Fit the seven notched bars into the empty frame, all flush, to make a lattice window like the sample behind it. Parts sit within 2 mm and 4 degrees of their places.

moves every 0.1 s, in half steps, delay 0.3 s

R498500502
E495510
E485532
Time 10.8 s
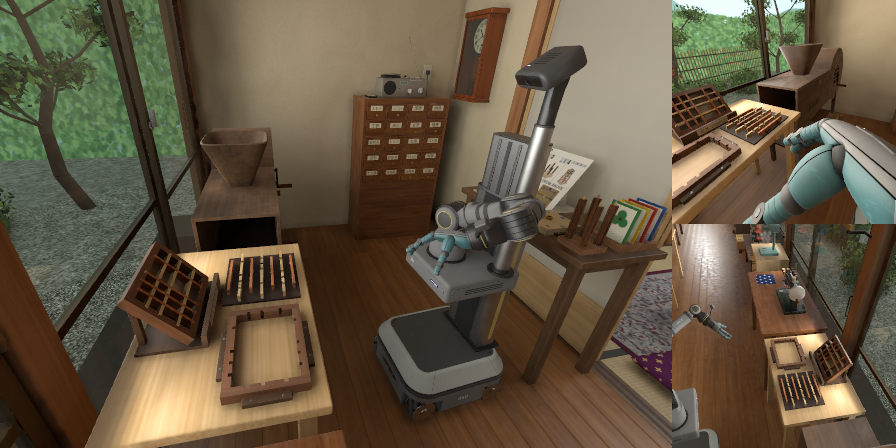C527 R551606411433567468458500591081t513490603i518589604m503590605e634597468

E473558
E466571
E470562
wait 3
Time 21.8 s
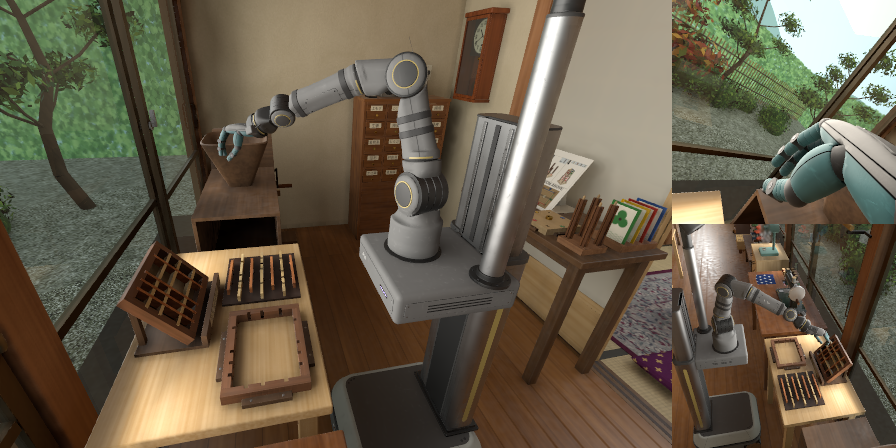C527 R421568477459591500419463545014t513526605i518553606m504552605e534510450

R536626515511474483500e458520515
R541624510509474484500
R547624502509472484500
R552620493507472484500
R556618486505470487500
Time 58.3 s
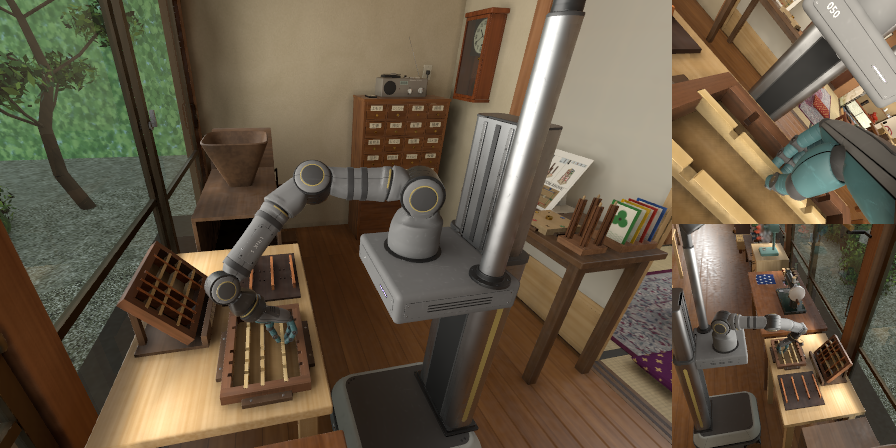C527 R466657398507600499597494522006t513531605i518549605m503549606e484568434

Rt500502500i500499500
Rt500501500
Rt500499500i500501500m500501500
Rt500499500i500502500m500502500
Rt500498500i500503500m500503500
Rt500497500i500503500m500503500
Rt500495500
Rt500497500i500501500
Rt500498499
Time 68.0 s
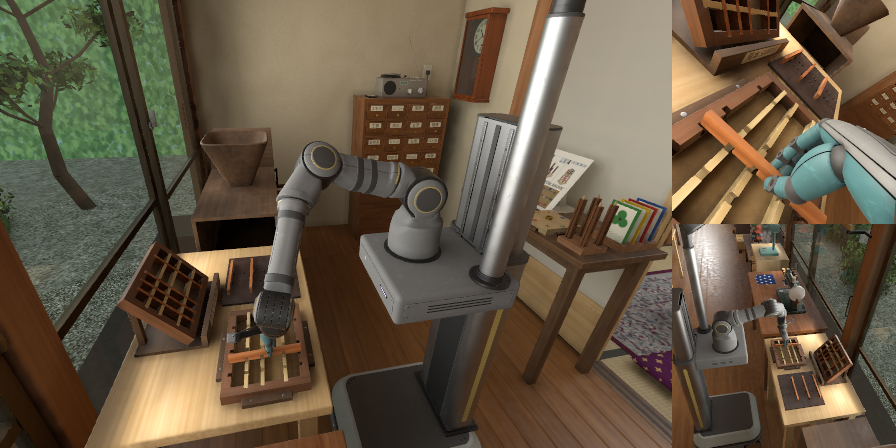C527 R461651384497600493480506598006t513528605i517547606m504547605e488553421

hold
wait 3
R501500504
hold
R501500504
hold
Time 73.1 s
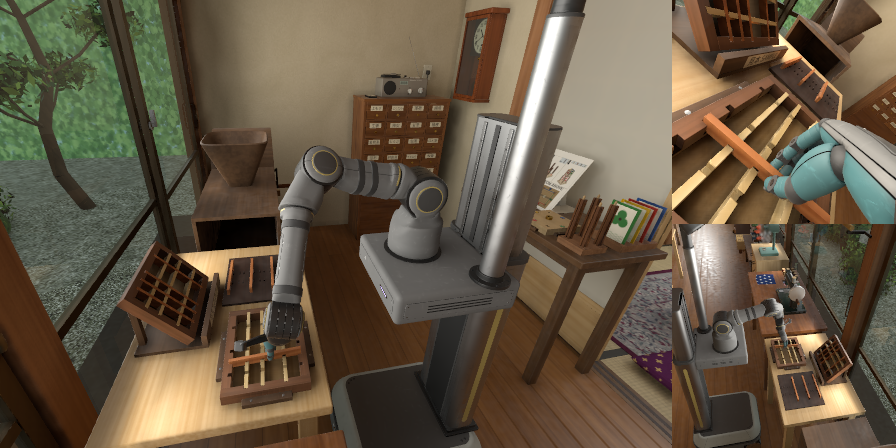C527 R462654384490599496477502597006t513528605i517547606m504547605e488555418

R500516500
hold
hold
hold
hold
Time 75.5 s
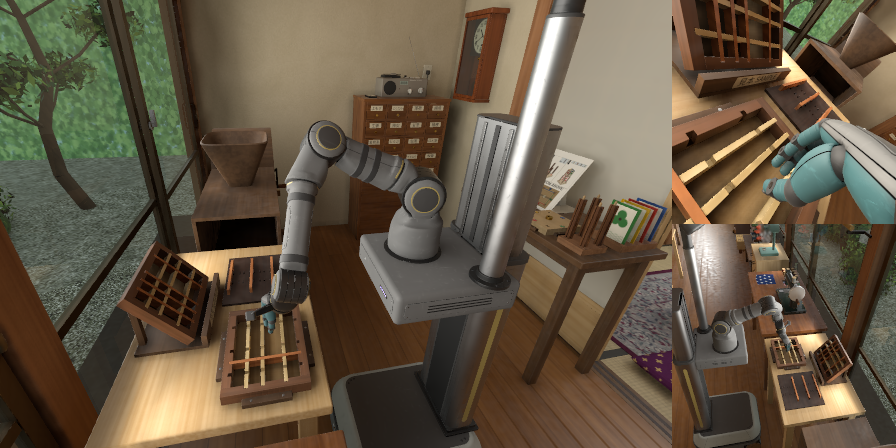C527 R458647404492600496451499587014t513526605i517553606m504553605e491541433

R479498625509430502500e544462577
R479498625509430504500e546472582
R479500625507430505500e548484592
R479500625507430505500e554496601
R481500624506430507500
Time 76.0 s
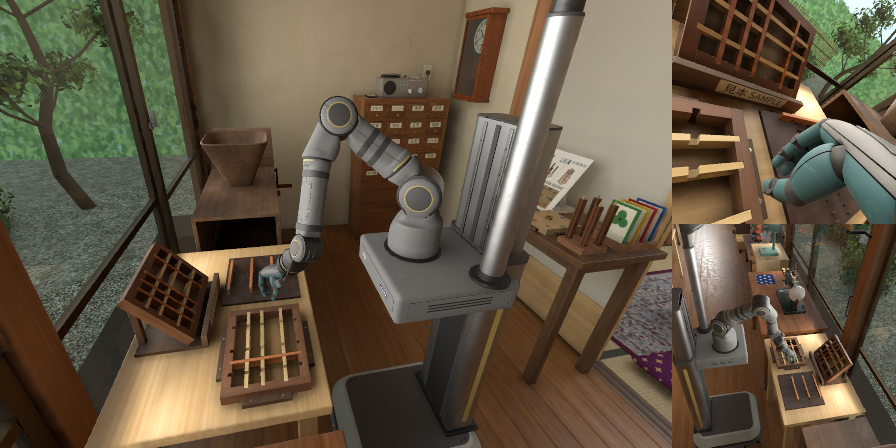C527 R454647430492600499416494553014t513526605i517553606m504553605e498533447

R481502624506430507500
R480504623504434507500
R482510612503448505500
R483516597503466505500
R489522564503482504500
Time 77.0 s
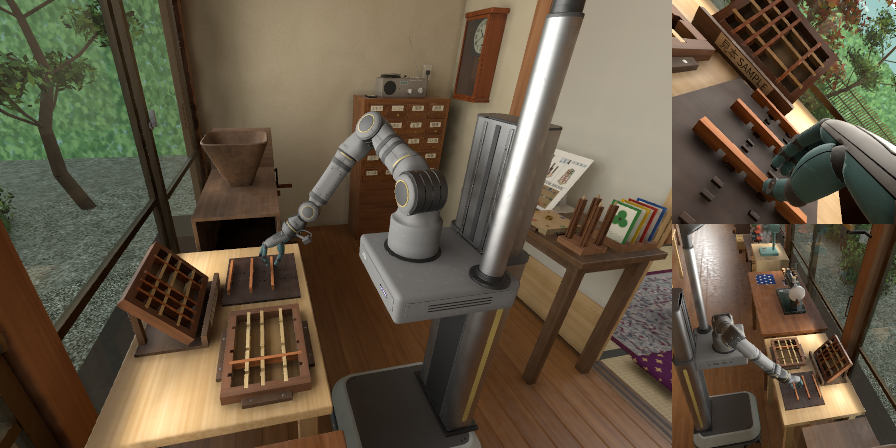C527 R447652474487599497403487481014t513526605i517553606m504553605e525546490

hold
hold
R498498498
hold
hold
R498500498
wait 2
R502504498
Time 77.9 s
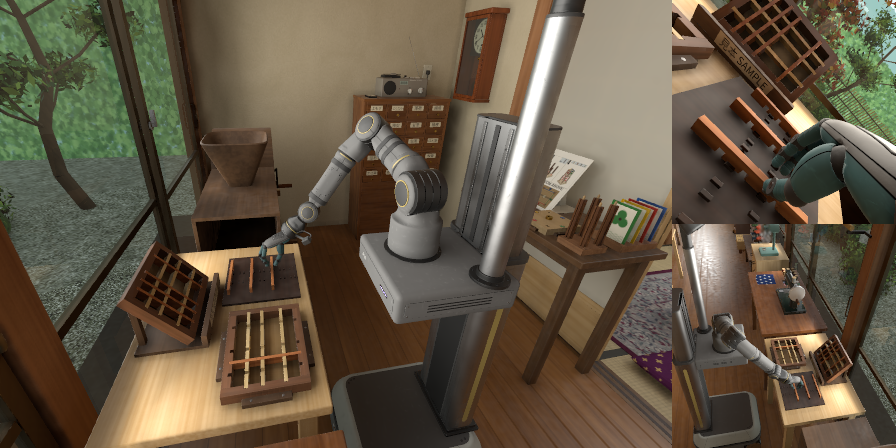C527 R446652474487599497403487481014t513526605i517553606m504553605e525547490

R503508495
R505516495
R502518498
R500520500
R500516500
R500510500
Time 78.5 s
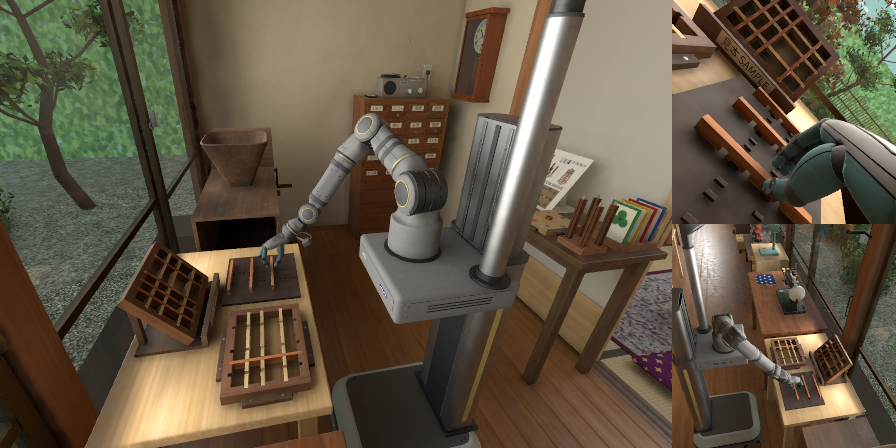C527 R447654473487599497403487481014t513526605i517553606m504553605e524549490

R500504500
hold
hold
hold
Rt500507500i500494500m500495500
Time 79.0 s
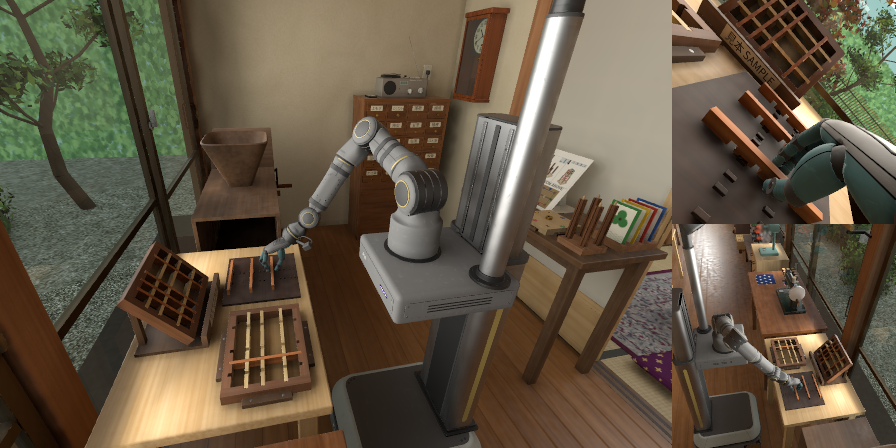C527 R447657473487599497403487481014t513526605i517553606m504553605e523550490

hold
Ri500493500
Rt500504500i500493500m500495500
Rt500503499i500497499m499500500
hold
R500498500m500501499
R498492500
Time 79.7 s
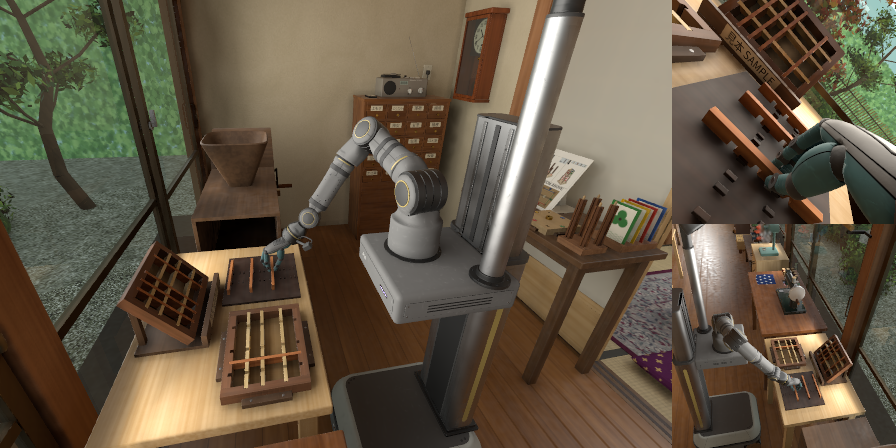C527 R447657473487599497403486481005t513530605i518548607m504549606e523550490

R498482500
R498470500
R500466498
R500468498
R500476498
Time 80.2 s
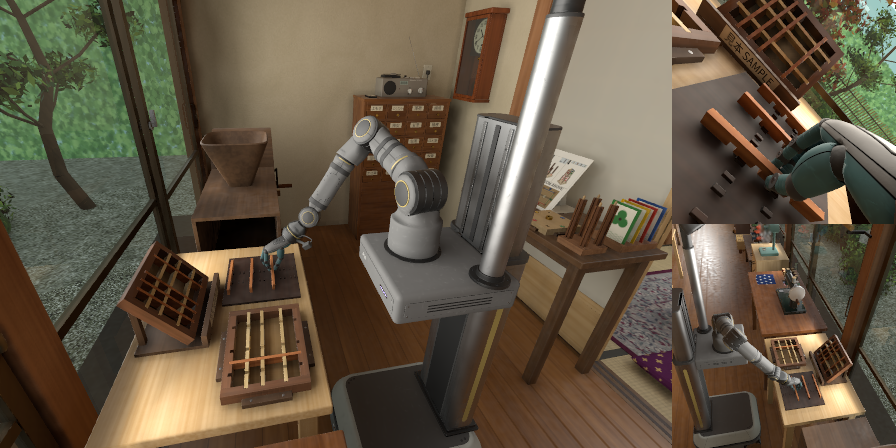C527 R447655473487599497403487481006t512530605i518548606m504549605e524549490

hold
hold
hold
R501490494
R502482481500502500500
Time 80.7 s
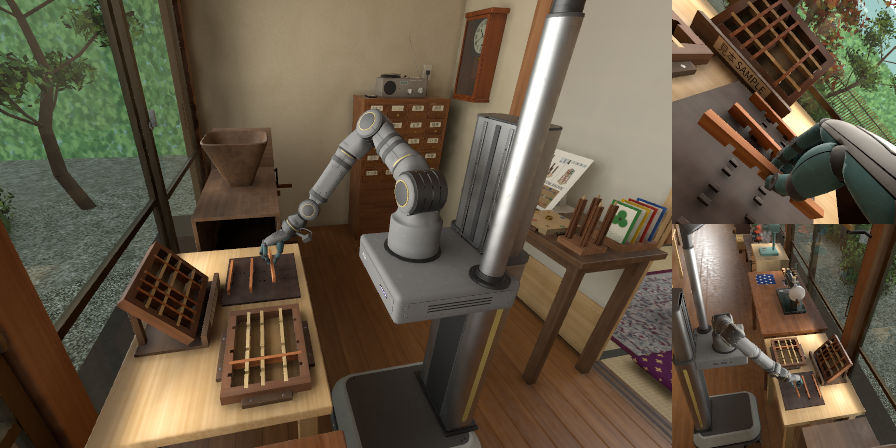C527 R447649473487599498403487481006t512530605i518548606m504549605e526545489

R505478454500512500500
R509480427500526498500
R510486402499548496500e409424374
R514490389499566496500e408438353
R517496384501576494500e418460350
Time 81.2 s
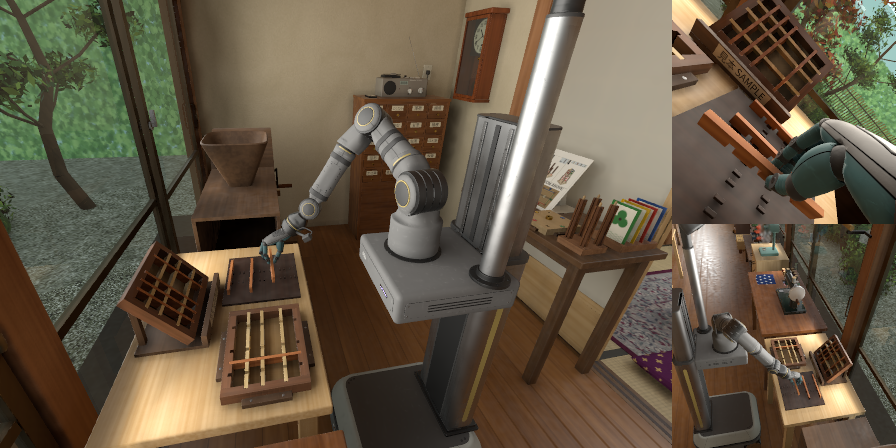C527 R448647468487599498402486485006t512530605i518548606m504550605e524540486

R518498382501580494500e432478357
R518500380500580492500e445496372
R520500377498580492500e453514389
R519500376498580492500e458528407
R521500373497582495500e457542421
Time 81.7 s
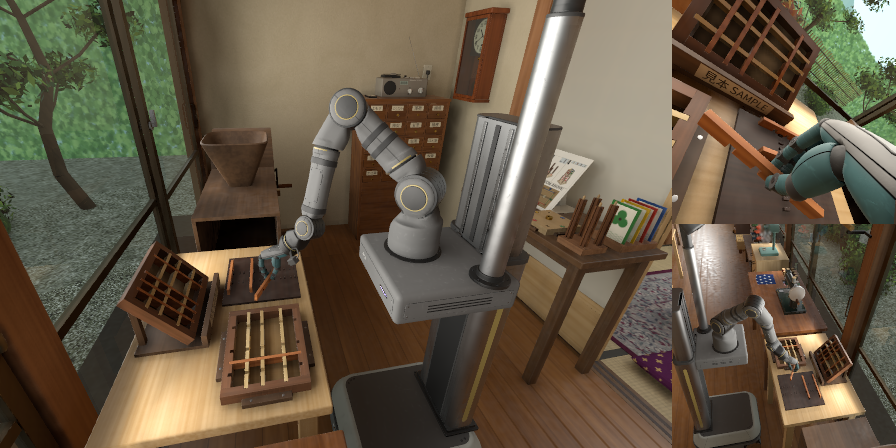C527 R451645444490599503407490535006t512530605i518548606m504550605e505528456

R521502375494582493500
R522502377495580495500
R520504379495578495500
R521508383495572495500
R518516400495554497500
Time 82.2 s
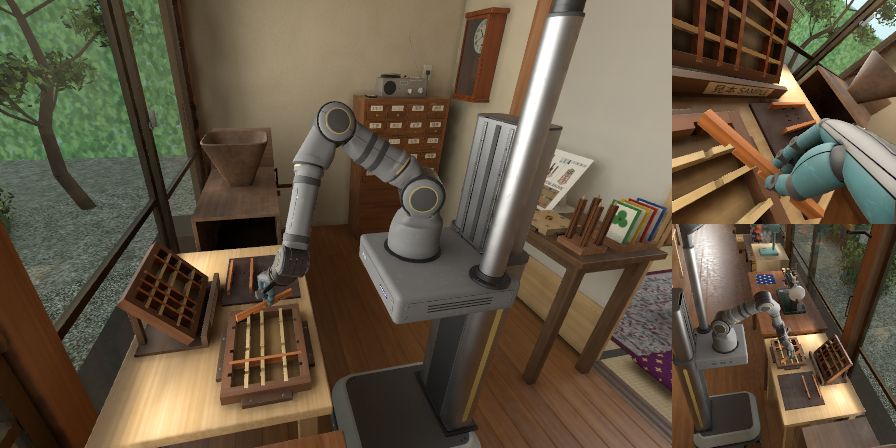C527 R456645413497600504450495587006t512530605i518548606m504550605e494537432

R515524423498532498500
R509528453498514500500
R504526479
R499516496
hold
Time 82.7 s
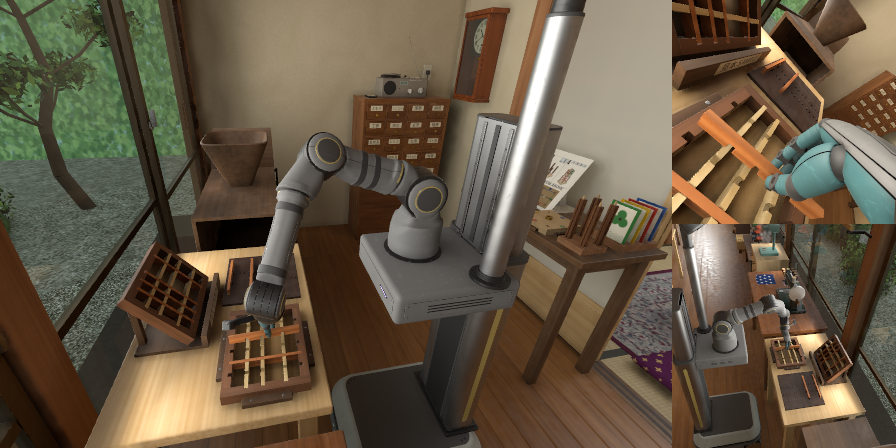C527 R460649392501600503486497599006t512530605i518548606m504550605e489550419

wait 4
R500500502
hold
hold
R498500502
R498502502498500498500
R498504502
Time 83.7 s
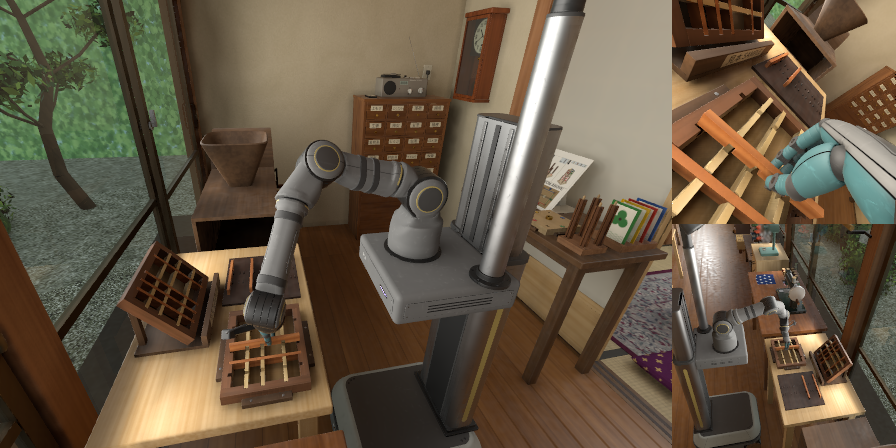C527 R460651392501600502486498599006t512530605i518548606m504550605e489552418

R500506502500500498500
R500508502
R498508500500500500500
R498506500498500502500
R500504500499500504500
R502502502499500504500
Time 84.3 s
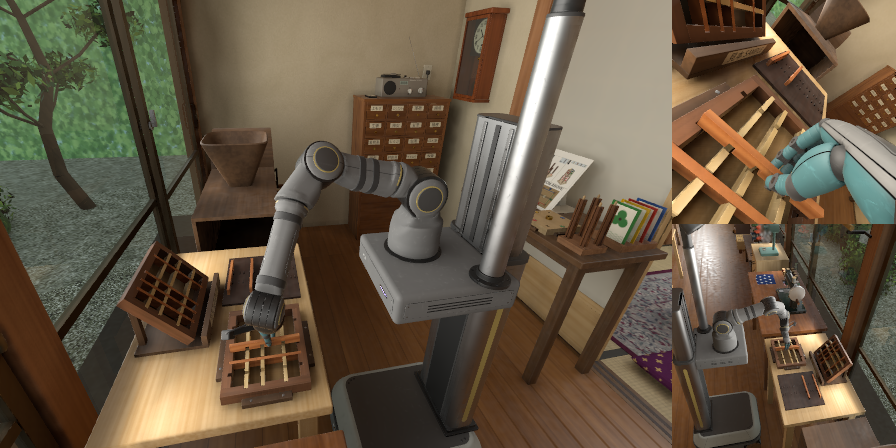C527 R460652392502600502486498599006t512530605i518548606m504550605e489552418

hold
R500500502
hold
hold
R500506502
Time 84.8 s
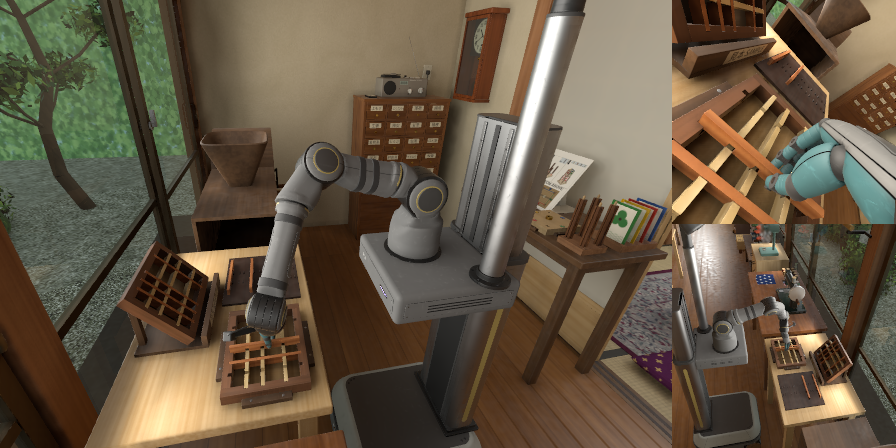C527 R460653392499600501486499599006t512530605i518548606m504550605e489553418

R500510502
R498516502
R498516500
R500516500
R500514500
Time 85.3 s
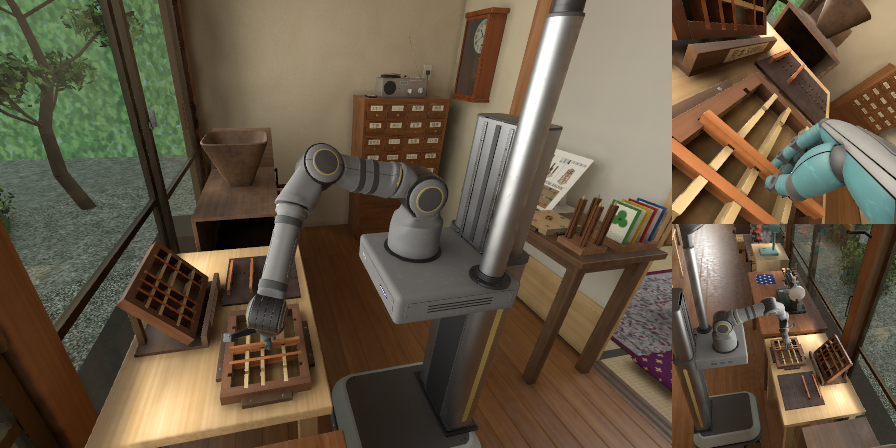C527 R460655392499600501486499599006t512530605i518548606m504549605e488554418

R500510502
hold
hold
hold
Rt501501500i500499500
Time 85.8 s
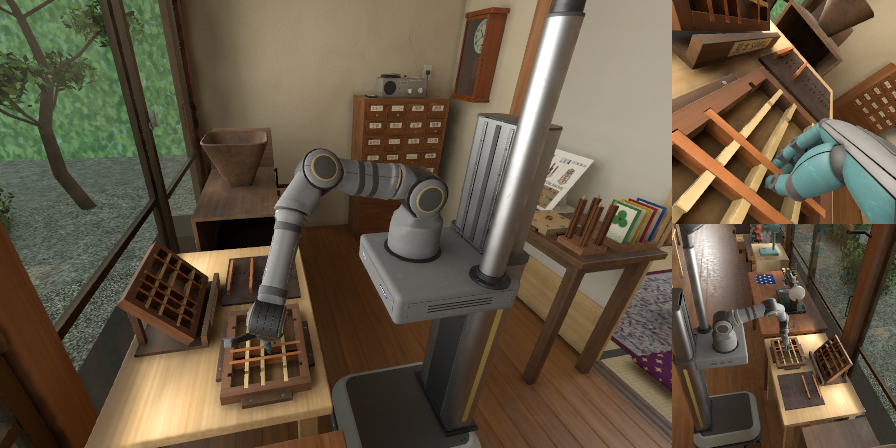C527 R460658392499600501486499599006t512530605i518548606m504549605e488556417

Rt500501500i500501500
Rt500499500m500501500
Rt500498500i500502500m500502500
Rt500497500i500503500m500503500
Rt500497500i500503500m500504500
Rt500497500i500504500
Rm500501500
Rm500499500
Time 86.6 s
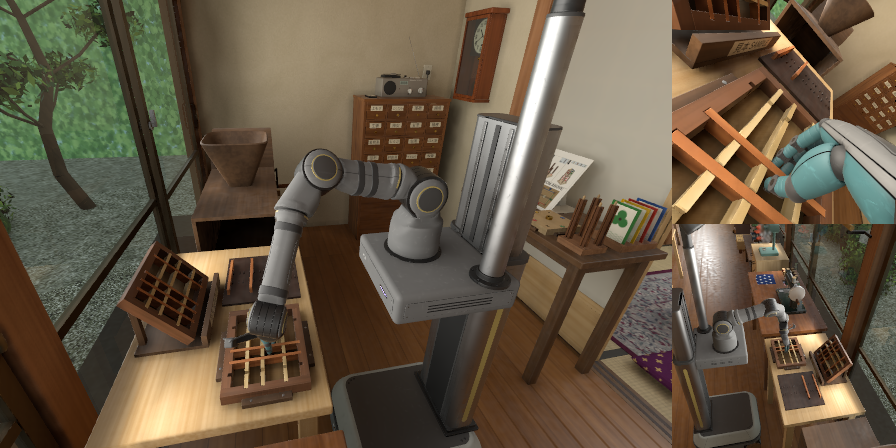C527 R460658392499600501486499599011t512527605i518551606m504552605e488556417

Ri500500499
R500492500
R500482500t501500499
R497466507
R493454518500498500500
R484450542502486500500
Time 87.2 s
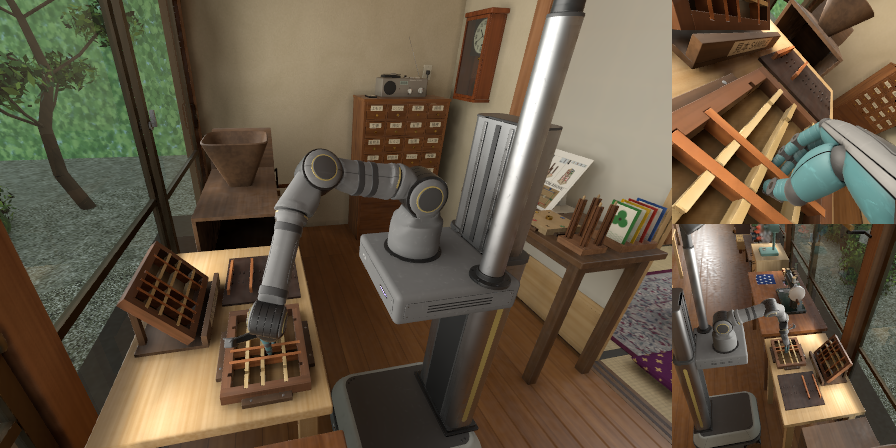C527 R460657392499600501486499599014t512526605i518553605m504552605e488555417

R474460571502466500500
R463474596504446501500
R458486611505428503500
R456494615507418505500e525446570
R457498617507414505500
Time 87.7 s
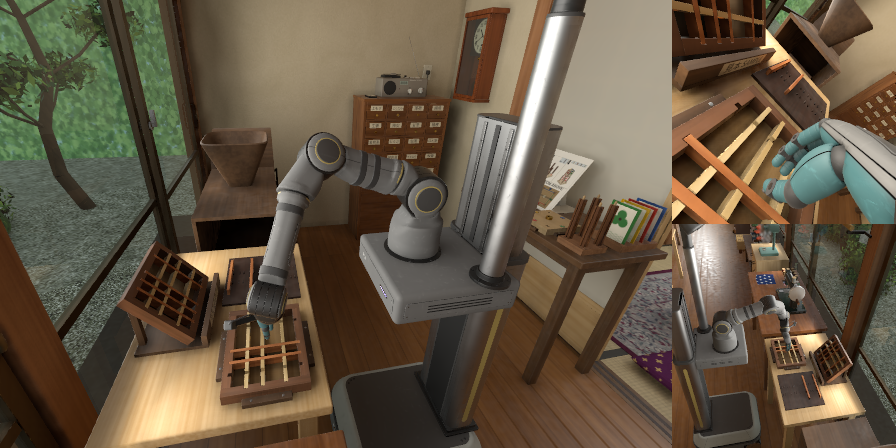C527 R456648400499600502474498597014t513526604i518553605m504552605e490544425

R457498617507414505500
R455498618505414505500
R457498617503414505500e531478590
R457500617503414505500e531496612
R456502615501414506500e538516633
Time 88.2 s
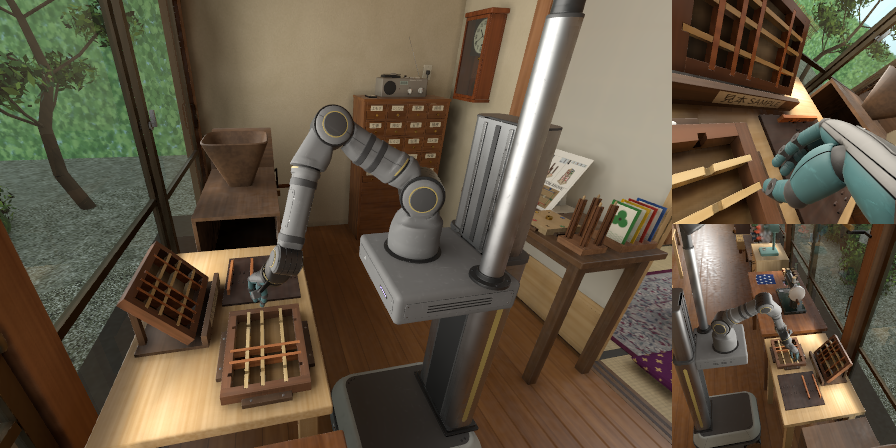C527 R446647426494600504422492562014t513526604i518553605m504552605e497533441

R458504615499414506500e553542657
R460508610499426506500
R463512599499446506500
R471518575501468506500
R481522545
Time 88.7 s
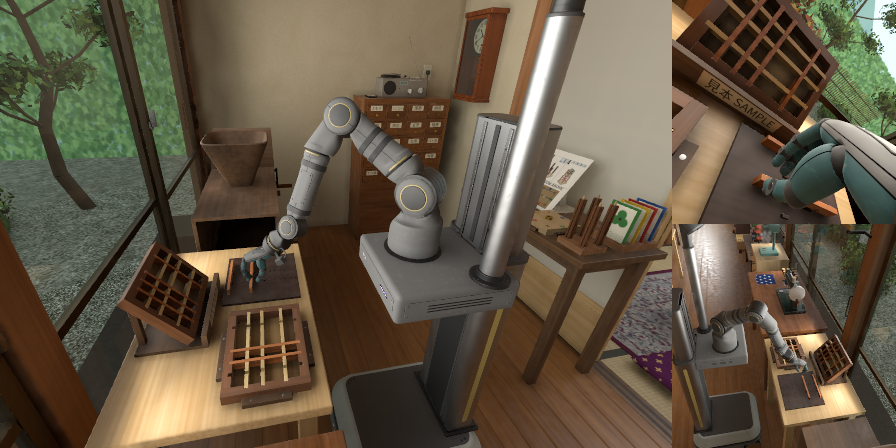C527 R437648451489599499401489500014t513526604i518553605m504552605e506537470

R490520518
R495512505
hold
hold
hold
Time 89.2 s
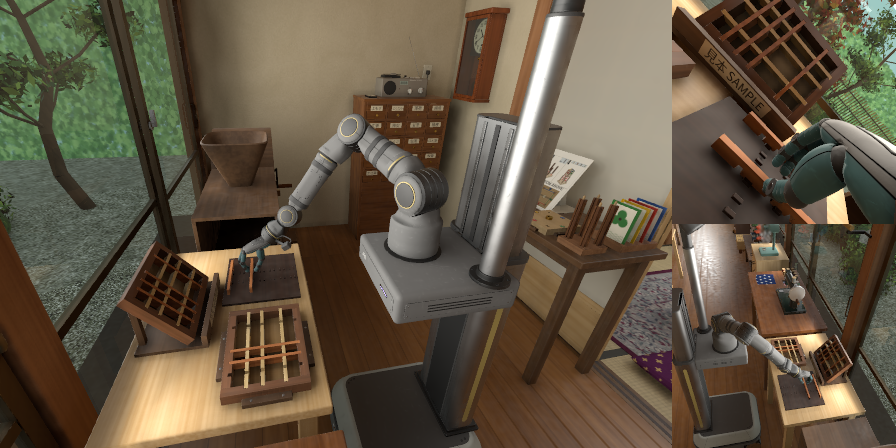C527 R432652464487599498403487481014t513526604i518553605m504552605e512548483

hold
hold
R500500498
hold
hold
R498500498
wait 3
R500508500
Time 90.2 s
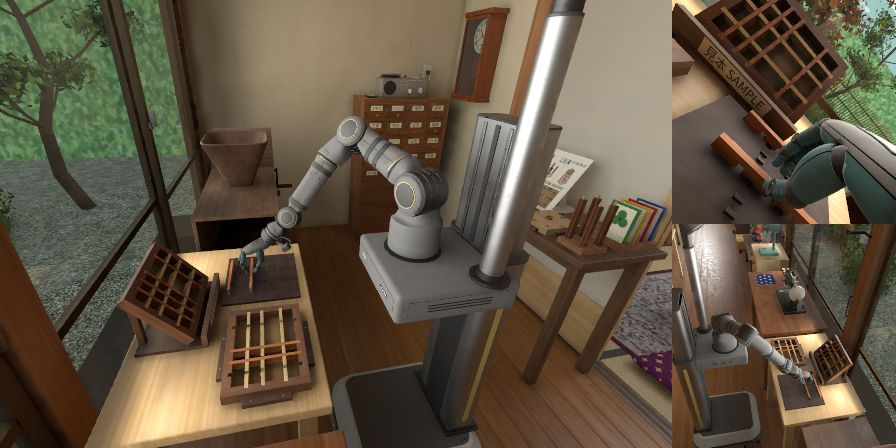C527 R432652464486599498403486481014t513526604i518553605m504552605e512549483

R502518498
R502524498
R500522498
R500514500
hold
hold
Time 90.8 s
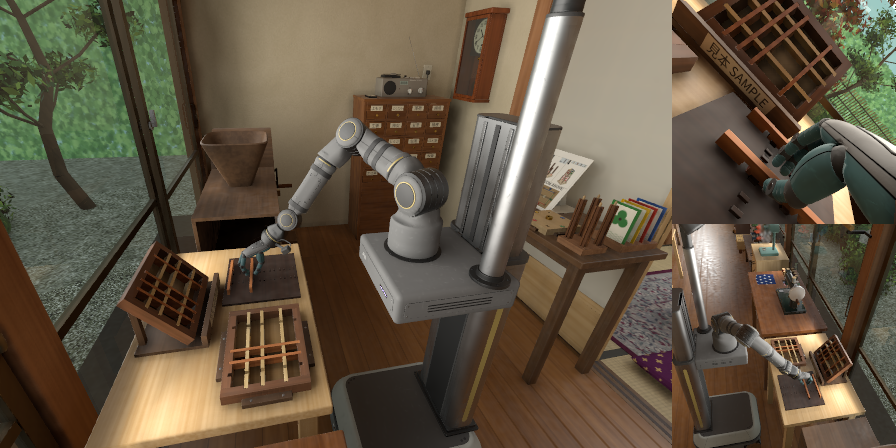C527 R432655464486599498403486481014t513526604i518553605m504552605e511550483

hold
Rt500502500i500499500m500498500
Rt500504500i500496500m500496500
Rm500495500
Rt500504500i500496500m500495500
Rt500503500i500496500m500495500
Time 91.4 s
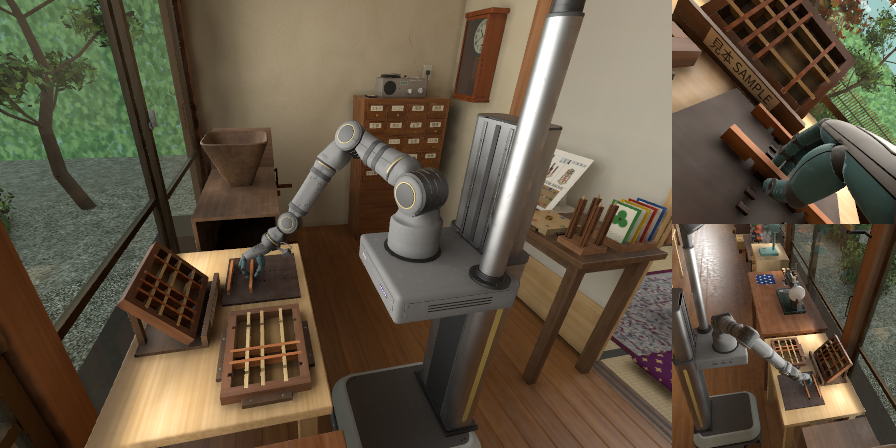C527 R432657464486599498403486481012t513527604i518552605m504551605e510552483

Rt500499500i500496500m500501500
Ri500496500
Rt500501500i500501500m500499499
hold
R498494500
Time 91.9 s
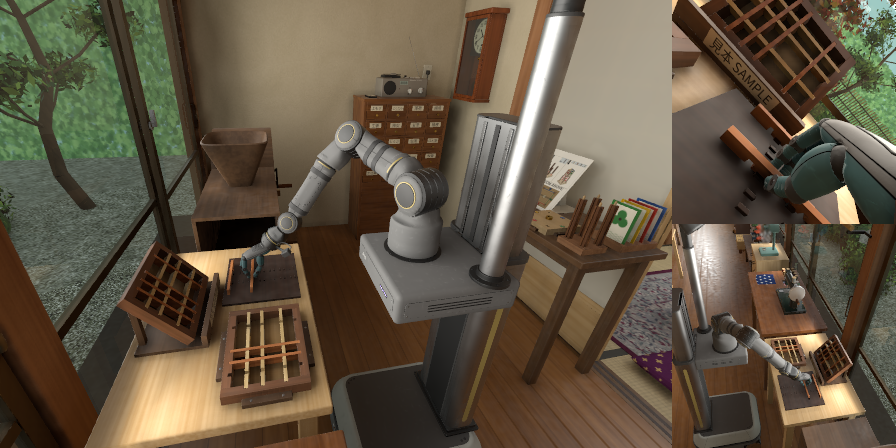C527 R432657464486599498403486481006t513528605i518547605m504548606e510552483

R498486500
R498476500t500502499i500499500
R500468498
R500466498
R500470500
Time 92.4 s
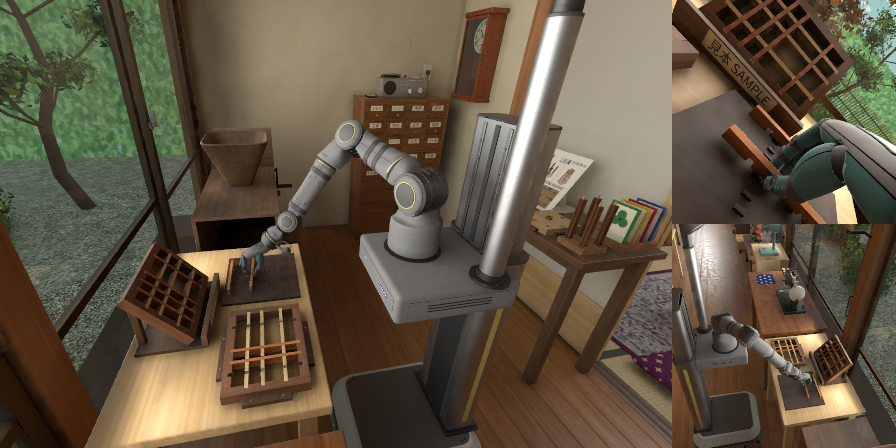C527 R432655464486599498403486481007t513529605i518548605m504548605e510551483

R500482500
hold
hold
R500498500
hold
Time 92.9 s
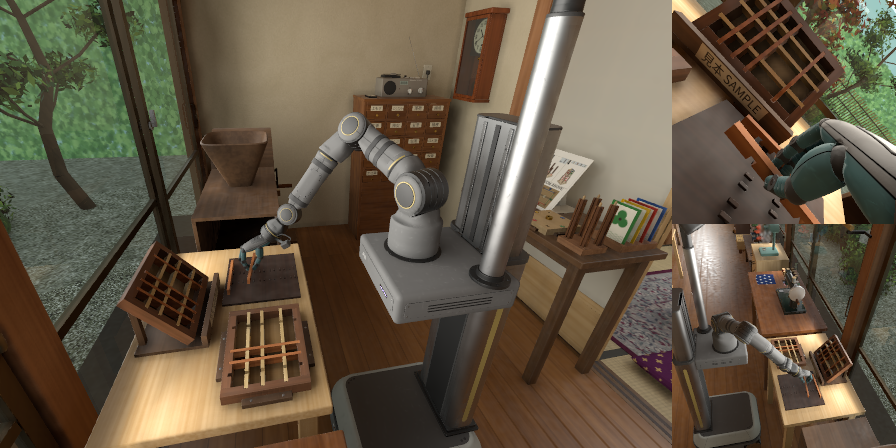C527 R432649464486599498403486481006t513529604i518548606m504547605e512546482

hold
R501490494
R505482485500498500500
R514478458500490500500
R523480432500478500500
R532486408502460498500
R537492394504444497500
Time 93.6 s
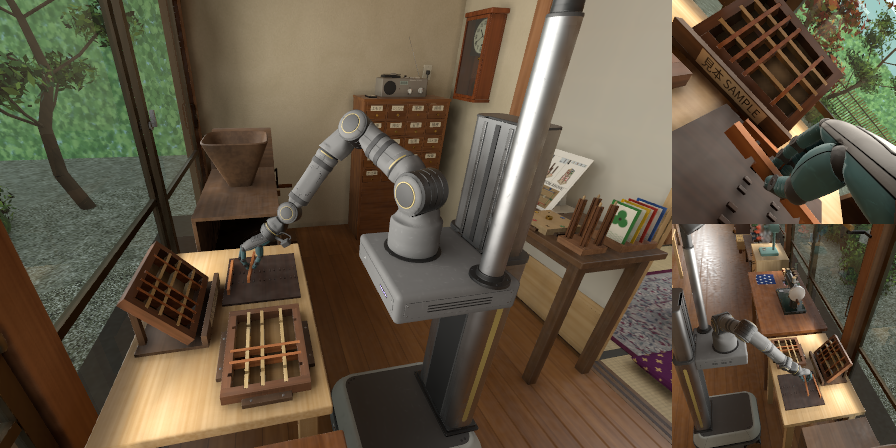C527 R433647461486599497403486479006t513529604i518548606m504547605e513543481

R540496388506432499500
R542498385506428499500
R541500383504428499500
R541500383504428499500
R539500384504428501500
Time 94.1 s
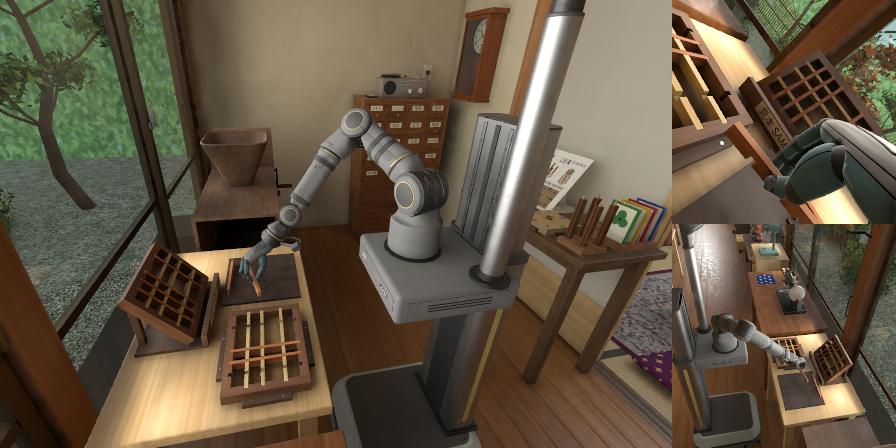C527 R441645438489599496420488441006t513529604i518548606m504547605e514545483

R542498385504428501500
R541500383504430501500
R541500383504430501500
R541500383505430503500
R542500385503428504500
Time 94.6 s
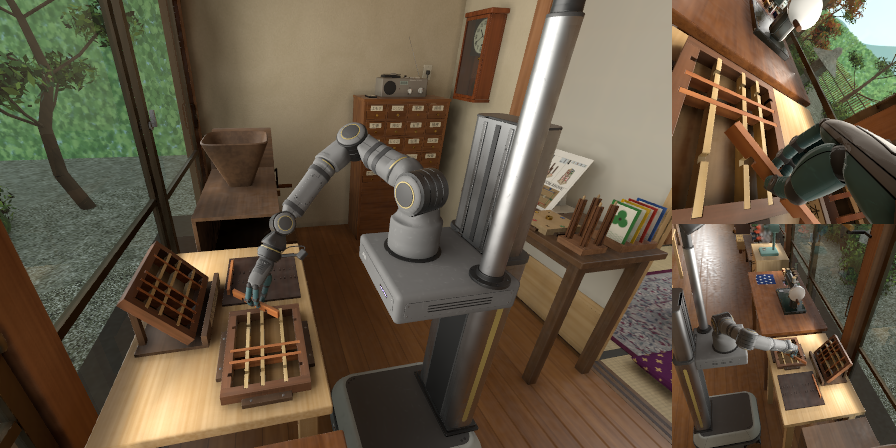C527 R450645414491599494459491409006t513529604i518548606m504547605e511554484

R542502385503432504500
R539506390502438502500
R533514403502456502500
R527522425500472502500
R517526454
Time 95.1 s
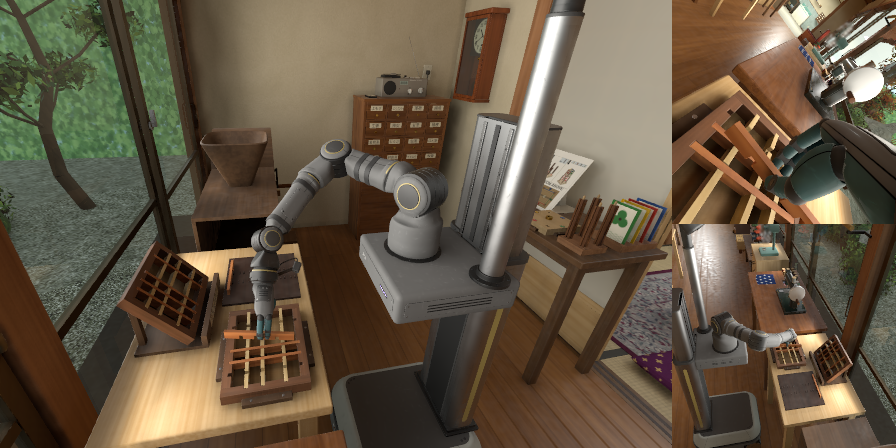C527 R459645388492599493512494401006t513529604i518548606m504547605e499564475

R508526478
R503518495
hold
hold
hold
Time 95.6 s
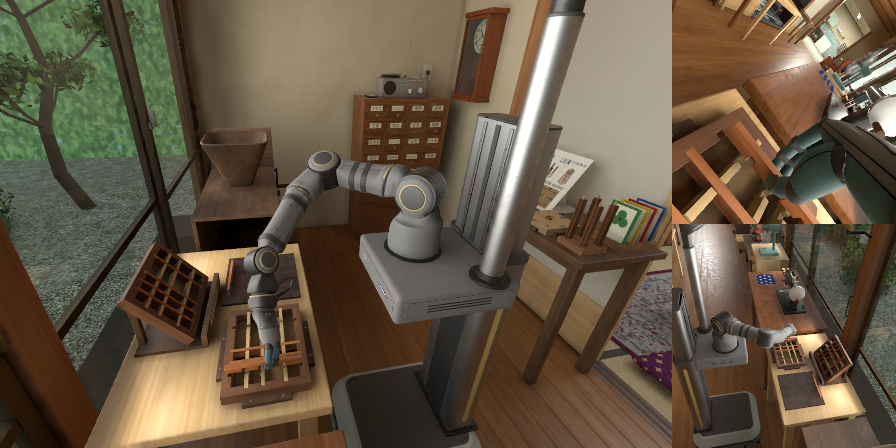C527 R464650375493599492529495404006t513529604i518548606m504547605e491569464

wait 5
R501500504
R503500505
R503502505
hold
R500506502
R500506500500500502500
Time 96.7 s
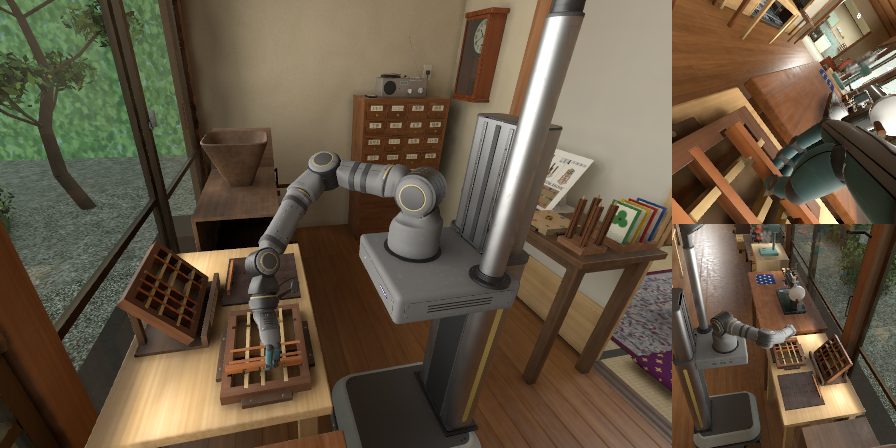C527 R464651376492599492528495404006t513529604i518548606m504547605e491569464

R502508500
R502506500502500500500
R500506502501500496500
R498504500501500494500
hold
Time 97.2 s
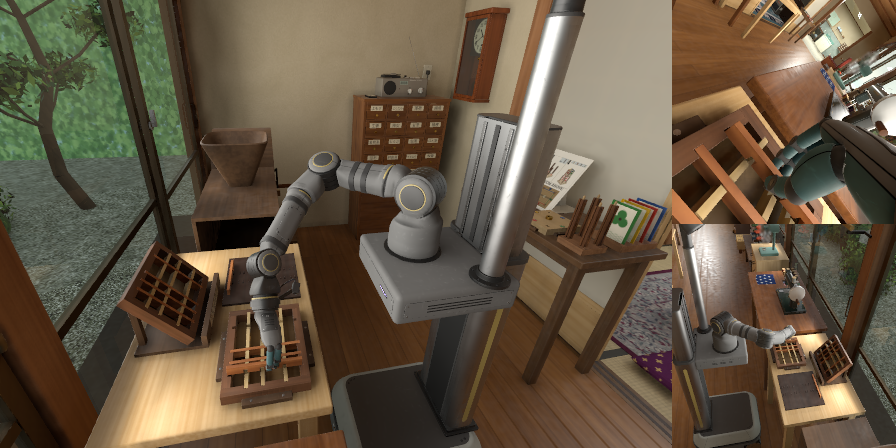C527 R464652376492599492528495404006t513529604i518548606m504547605e491570464

hold
hold
R500500500
R500502498500498500500
hold
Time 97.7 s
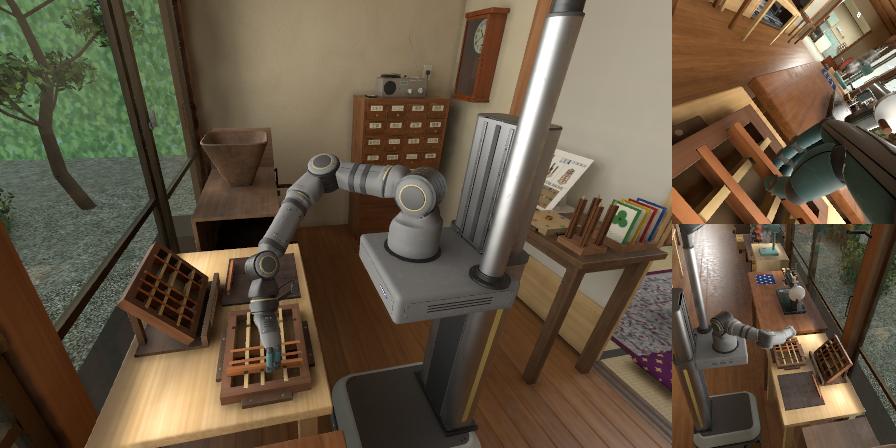C527 R465653376494600493528495404006t513529604i518548606m504547605e491571464

R500502498
R500502500t499501500
hold
hold
Rm500499500
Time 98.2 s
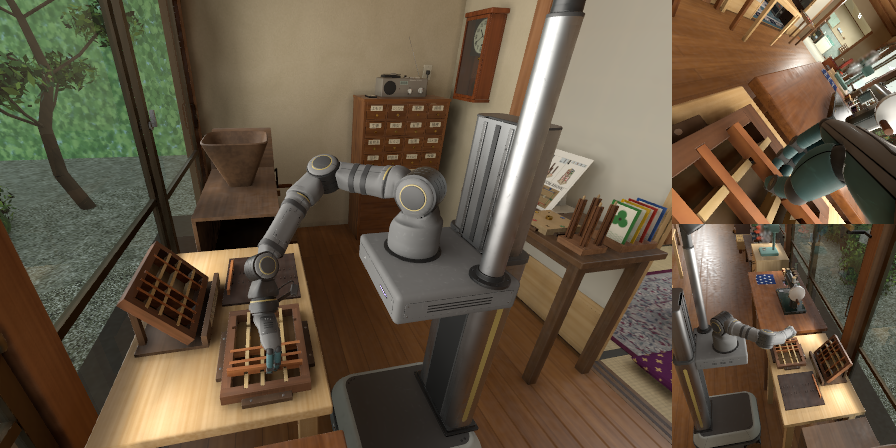C527 R465654376495600493529495404006t513529604i518548606m504547605e491571463

hold
hold
R500500502500502500500t500502500
R501500504
hold
R500500502500502500500
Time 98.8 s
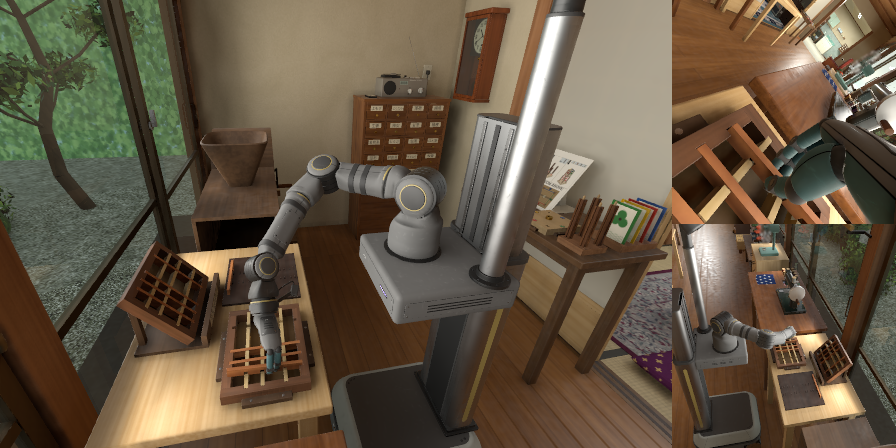C527 R465654376494600493529495404006t513529604i518548606m504547605e491571463

hold
hold
hold
R500502500
R498504500
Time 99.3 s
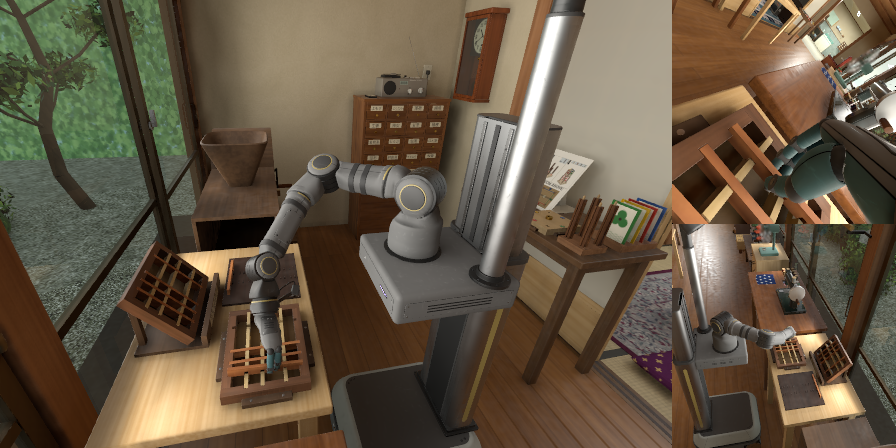C527 R465654376494600493528495404006t513529605i518548606m504547605e491571464

hold
R498502500
R498506500
R500514500
R500516500
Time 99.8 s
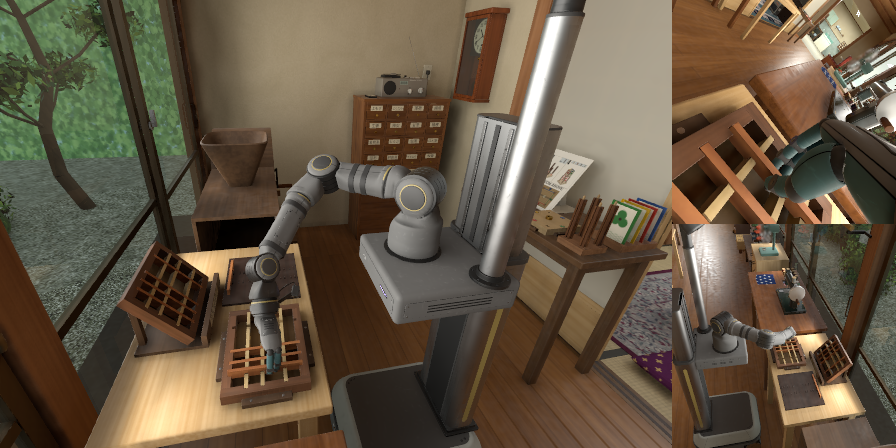C527 R465655376494600493528495404006t513529605i518548606m504547605e491572463

R500516500
hold
hold
hold
hold
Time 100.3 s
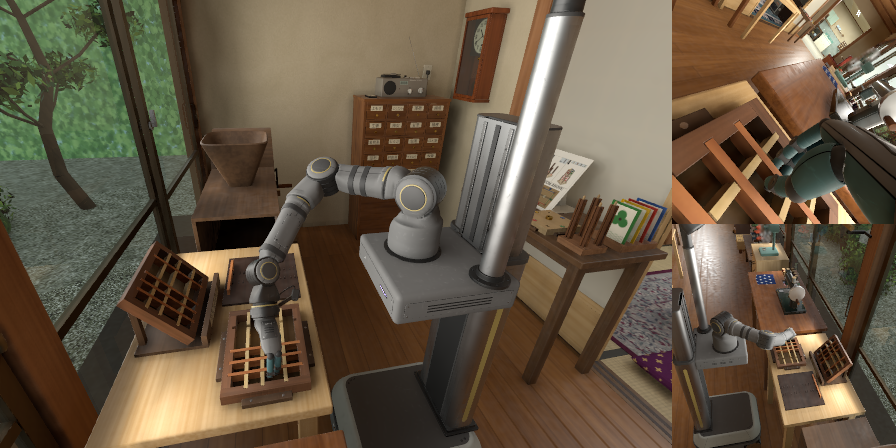C527 R465658376494600493528495404006t513529605i518548606m504547605e490573463

Rt500501500
Rt500499500i500501500m500501500
Rt500498500i500502500m500502500
Rt500498500i500503500m500503500
Rt500497500i500503500m500503500
Ri500503500m500504500
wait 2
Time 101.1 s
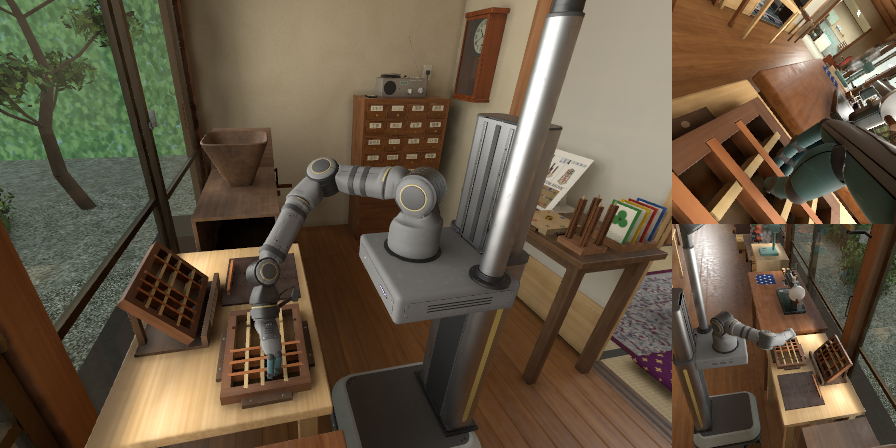C527 R465658376494600493528495404010t513527605i518550606m504549605e490573463

hold
Rt500501500
R498488500
R498474502
R493456514
R485450528500504500500
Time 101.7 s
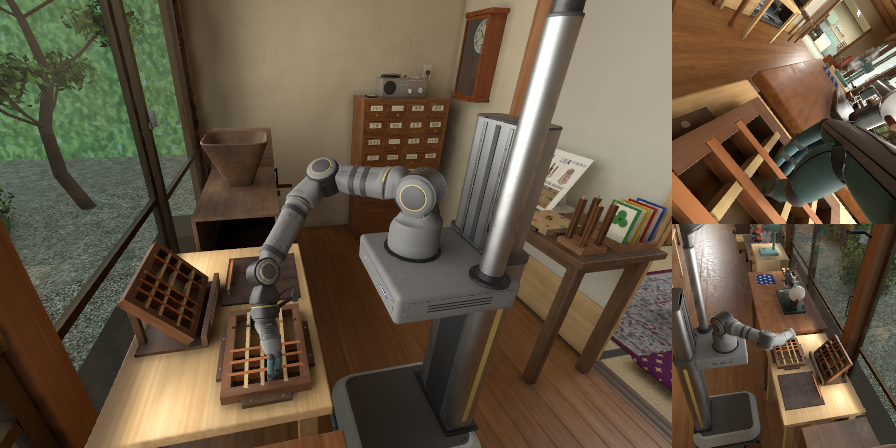C527 R465658376494600493528495404014t513526605i518553606m504552605e490573463

R469454556500516498500
R456466583500532498500
R444480604497548496500e546484566
R441490610497558496500
R440498613495564497500
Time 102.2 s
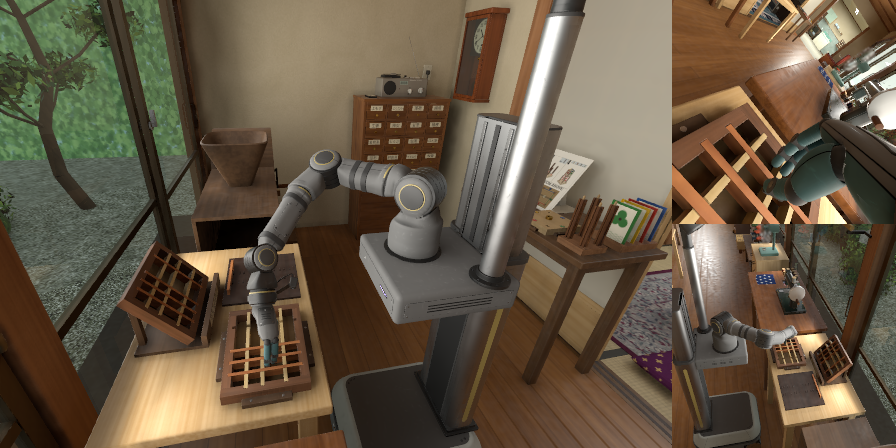C527 R462650380494600493525495403014t513526605i518553606m504553605e493568467

R440500613496566499500
R438500613496568499500
R438500613496568499500
R438500613496568499500
R438500613496566499500
